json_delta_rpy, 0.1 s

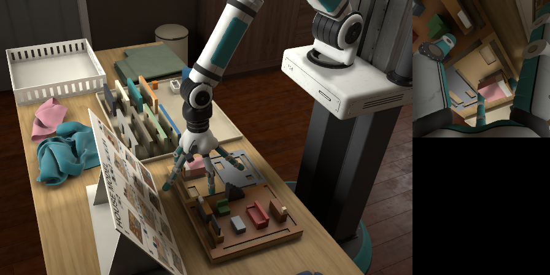R 555 138 70, -1 13 -99, 0 -99 -13, 130, tips 0 -80 147, 113 -36 129, 42 56 148, -41 55 149, -111 -36 131. Base. Camera 920 954 867, -34 -73 -60, -92 40 3

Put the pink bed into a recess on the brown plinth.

{"arm": {"position": {"x": 0.0, "y": 0.1, "z": -0.3}, "grip": 0.81}}
